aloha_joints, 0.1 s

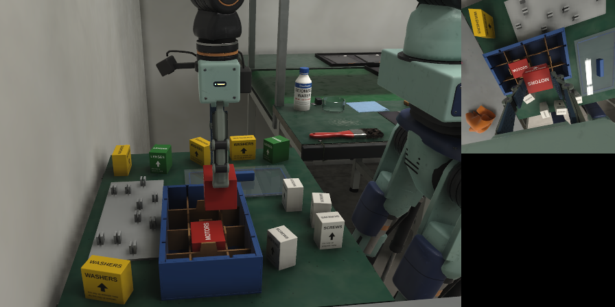R joints -13 39 8 108 -9 34 27, 477 154 912, -1 0 -100, -2 -100 0, 62. Torso joints 430. Camera 530 823 1217, -10 -92 -39, -99 11 0
[-0.223, 0.678, 0.137, 1.879, -0.153, 0.601, 0.474, 0.45, 0.430]

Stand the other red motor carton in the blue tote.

[-0.192, 0.723, 0.134, 1.824, -0.167, 0.604, 0.424, 0.38, 0.430]
